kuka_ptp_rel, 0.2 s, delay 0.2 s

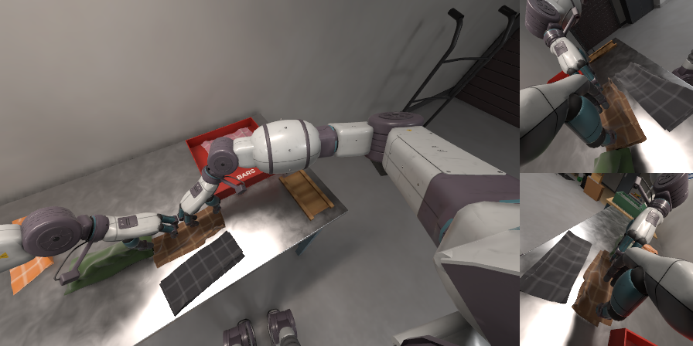R joints 82 32 -90 115 82 -52 -30, 453 103 70, -1 1 -100, -29 96 1, 53, tips 21 21 153, 30 95 155, 6 93 154. L joints 113 80 -131 131 -94 27 148, 408 246 72, 0 -3 -100, -29 96 -3, 52, tips 21 -21 153, 30 -94 155, 6 -93 154. Torso joints 512. Base. Head -14 54. Camera 164 -18 672, 56 -14 -81, -25 -97 0

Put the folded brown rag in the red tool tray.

R: PTP_REL {A1 -0.14, A2 -0.08, A3 -0.12, A4 -0.04, A5 -0.26, A6 0.12, A7 0.09}
R: GRIP(55.3)
L: PTP_REL {A1 -0.52, A2 0.06, A3 0.28, A4 -0.12, A5 -0.29, A6 -0.13, A7 0.18}
L: GRIP(54.6)
L: SET_middle({middle_x -1.0, middle_y -0.7, middle_z -0.1})
